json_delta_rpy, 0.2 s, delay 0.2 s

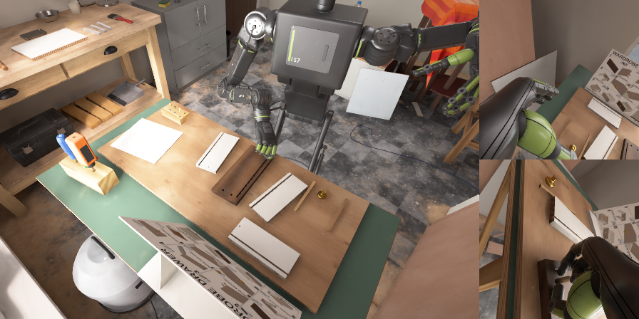R 356 -46 850, 27 -9 -96, 65 75 11, 6, tips 16 31 105, 19 60 108, 7 45 64, -10 43 58, -22 41 52. L 352 340 1257, 35 -65 -68, -77 -61 19, 96, tips 15 12 123, 21 -106 124, 4 -106 125, -13 -107 122, -28 -104 102. Base. Camera 1025 149 1594, -61 -27 -74, -42 91 1

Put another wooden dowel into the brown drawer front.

{"right": {"position": {"x": -0.7, "y": 0.2, "z": 3.6}, "rotation": {"roll": 0.7, "pitch": 2.7, "yaw": 0.0}, "grip": 0.08, "thumb": {"thumb_x": 0.1, "thumb_y": 1.4, "thumb_z": 0.8}, "index": {"index_x": -1.0, "index_y": 1.9, "index_z": 0.0}, "middle": {"middle_x": 0.0, "middle_y": -1.0, "middle_z": 3.5}, "ring": {"ring_x": 0.1, "ring_y": -1.2, "ring_z": 1.1}, "little": {"little_x": -0.4, "little_y": 0.0, "little_z": 1.9}}}
